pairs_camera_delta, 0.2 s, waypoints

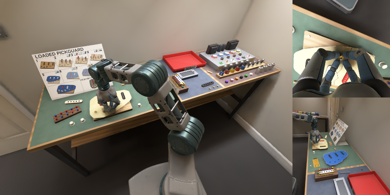R -219 56 776, 0 69 73, -100 -4 3, 20, tips 0 -19 157, 20 0 157, 0 19 158, -20 0 157. Base. Head -13 47. Camera 647, 0 -69 -73

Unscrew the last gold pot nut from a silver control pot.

position x=+1 y=-1 z=+1 rotation rx=+0.0 ry=+19.9 rz=+21.1 grip=+1 thumb thumb_x=+0 thumb_y=+0 thumb_z=+0 index index_x=-1 index_y=+0 index_z=+0 middle middle_x=+0 middle_y=+1 middle_z=+0 ring ring_x=+0 ring_y=+0 ring_z=+0
